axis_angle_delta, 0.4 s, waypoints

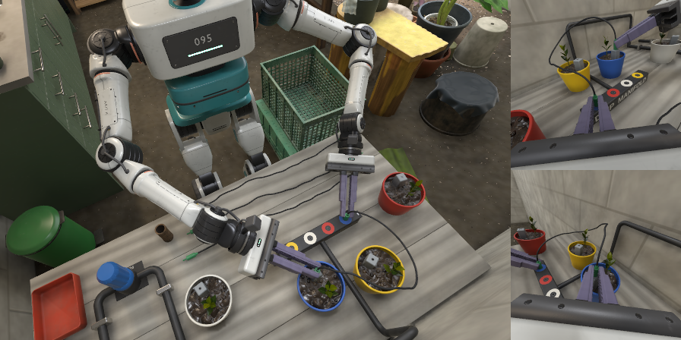R 742 24 131, 58 68 -45, 77 -64 0, 11. L 632 203 55, 78 -46 -44, -50 -86 0, 11. Camera 845 -121 804, -51 16 -84, 39 92 -6

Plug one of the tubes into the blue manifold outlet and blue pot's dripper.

right position: -0.1 -0.2 -2.2; rotation: -0.70 0.71 0.00 2.7; gripper: 0.0
left position: -0.1 0.5 -2.1; rotation: 0.47 0.87 0.15 3.3; gripper: 0.0
